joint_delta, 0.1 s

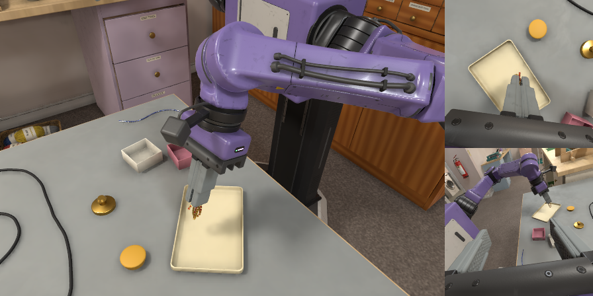R joints 143 48 48 99 37 -78 124, 447 -67 293, -21 93 -29, 98 19 -11, 94. L joints 125 74 67 115 57 101 20, 501 339 86, 31 6 -95, 19 -98 0, 3. Torso joints 579. Camera 651 632 455, -42 -64 -64, -84 54 1

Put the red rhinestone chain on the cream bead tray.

L476531480522484463519497
